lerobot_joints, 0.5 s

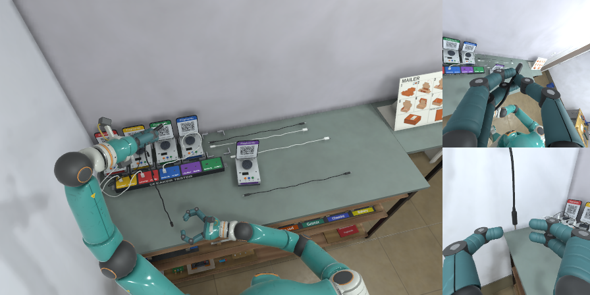R joints 62 11 -43 112 -152 38 -75, 426 242 262, 34 94 -1, 94 -34 1, 38, tips 0 -28 129, 12 27 130, -12 27 130. L joints 148 68 -41 46 -77 102 -57, 477 257 751, 61 -66 -44, -33 -72 61, 0, tips 0 4 145, 12 -9 147, -12 -1 145. Torso joints 436. Base. Camera -66 187 1388, 58 -12 -80, -22 -98 -1
{"right_j1.pos": 62.2, "right_j2.pos": 11.0, "right_j3.pos": -43.5, "right_j4.pos": 112.5, "right_j5.pos": -152.4, "right_j6.pos": 38.2, "right_j7.pos": -75.1, "right_grip.pos": 30, "right_thumb_x.pos": 0.0, "right_thumb_y.pos": -28.2, "right_thumb_z.pos": 129.2, "right_index_x.pos": 11.5, "right_index_y.pos": 26.7, "right_index_z.pos": 130.3, "right_middle_x.pos": -11.5, "right_middle_y.pos": 27.3, "right_middle_z.pos": 130.4, "left_j1.pos": 148.4, "left_j2.pos": 68.3, "left_j3.pos": -41.2, "left_j4.pos": 46.0, "left_j5.pos": -76.5, "left_j6.pos": 102.3, "left_j7.pos": -57.4, "left_grip.pos": 0, "left_thumb_x.pos": 0.0, "left_thumb_y.pos": 4.0, "left_thumb_z.pos": 144.6, "left_index_x.pos": 11.5, "left_index_y.pos": -8.7, "left_index_z.pos": 146.6, "left_middle_x.pos": -11.5, "left_middle_y.pos": -0.6, "left_middle_z.pos": 145.0, "t1.pos": 436.2, "forward.pos": 0.0, "left.pos": 0.0, "turn_left.pos": 0.0}

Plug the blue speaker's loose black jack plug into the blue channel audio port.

{"right_j1.pos": 62.8, "right_j2.pos": 8.6, "right_j3.pos": -43.9, "right_j4.pos": 109.3, "right_j5.pos": -153.5, "right_j6.pos": 36.2, "right_j7.pos": -75.5, "right_grip.pos": 22, "right_thumb_x.pos": 0.0, "right_thumb_y.pos": -23.2, "right_thumb_z.pos": 129.2, "right_index_x.pos": 11.5, "right_index_y.pos": 21.7, "right_index_z.pos": 130.3, "right_middle_x.pos": -11.5, "right_middle_y.pos": 22.3, "right_middle_z.pos": 130.4, "left_j1.pos": 148.4, "left_j2.pos": 68.3, "left_j3.pos": -41.2, "left_j4.pos": 46.0, "left_j5.pos": -76.5, "left_j6.pos": 102.4, "left_j7.pos": -57.4, "left_grip.pos": 0, "left_thumb_x.pos": 0.0, "left_thumb_y.pos": -14.6, "left_thumb_z.pos": 133.8, "left_index_x.pos": 11.5, "left_index_y.pos": 8.1, "left_index_z.pos": 138.6, "left_middle_x.pos": -11.5, "left_middle_y.pos": 11.2, "left_middle_z.pos": 139.0, "t1.pos": 436.2, "forward.pos": 0.0, "left.pos": -0.1, "turn_left.pos": 0.0}
